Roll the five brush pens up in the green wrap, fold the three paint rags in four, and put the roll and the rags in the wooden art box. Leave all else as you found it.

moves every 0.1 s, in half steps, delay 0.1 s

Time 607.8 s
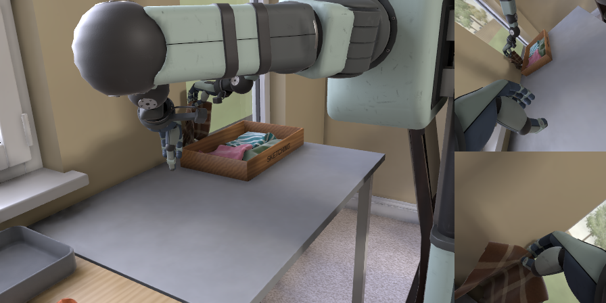C519 R469578591452581533434441546000t513538602i516551605m504549604r490546603e548501539 L470572449500600510497510401040t512487604i518434605m503435606r490434602e474509353

R520524487496500496500
R524522485
R525518483498500498500
R529516479498500496500
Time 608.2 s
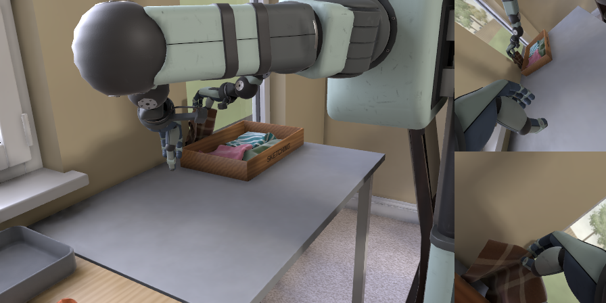C519 R474584587454583531432444548000t513538602i516551605m504549604r490546603e549502539 L470572449500600510497510401040t512487604i518434605m503435606r490434602e474509353

R535514477
R537514477498500498500
R535514475498500498500
R535516477498500498500
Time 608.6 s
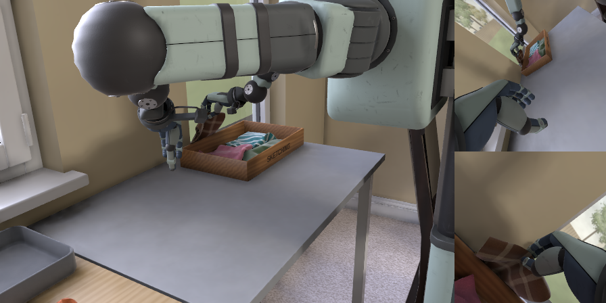C519 R480587583456584530431446548000t513538602i516551605m504549604r490546603e550500540 L470572449500600510497510401040t512487604i518434605m503435606r490434602e474509353

R533516477498500496500
R533518477498500496500
R533518477498500498500e506504506
R533520479496500496500
